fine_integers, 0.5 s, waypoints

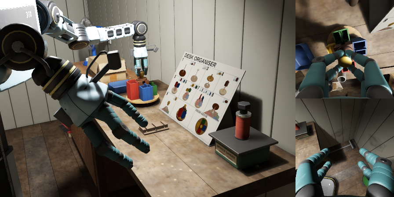R 472 -356 330, 68 10 -73, 15 -99 0, 69, tips 19 -42 131, 19 43 131, -19 42 131, -19 -42 131. L 335 672 159, -1 0 -100, 32 -95 0, 1, tips 20 8 128, 19 -10 130, -19 -10 130, -19 12 130. Base. Camera 559 -804 567, -13 93 -34, 99 11 -5
47157,-35631,32983,-28628,-2078,-11313,6875,1916,-4240,13062,1857,4255,13125,-1857,4236,13130,-1857,-4181,13119,33461,67171,15886,-30982,-5046,130,115,2024,757,12782,1857,-979,12961,-1857,-991,12954,-1857,1164,12982,0,0,0

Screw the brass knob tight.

47137,-35729,32960,-28617,-2068,-11310,6919,1912,-4284,13058,1857,4245,13121,-1857,4257,13127,-1857,-4289,13116,33508,67128,16034,-28928,12312,163,0,1901,-502,12116,1857,1597,11385,-1857,1511,11444,-1857,-1620,11388,-3,8,0
